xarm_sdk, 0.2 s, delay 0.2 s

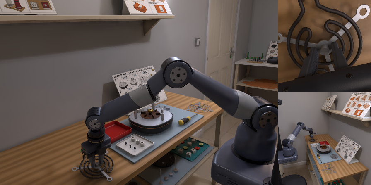R 529 443 36, 18 0 -98, -2 -100 0, 28. Base. Camera -108 803 571, 67 -67 -31, -72 -69 -5
arm.set_servo_cartesian([528.8, 443.2, 35.9, -180.0, -10.2, -1.1])
arm.set_gripper_position(215)
base.move(0.0, 0.0, 0.0)

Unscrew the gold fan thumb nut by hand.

arm.set_servo_cartesian([528.9, 442.2, 47.7, -180.0, -10.2, -1.6])
base.move(0.0, 0.1, 0.0)
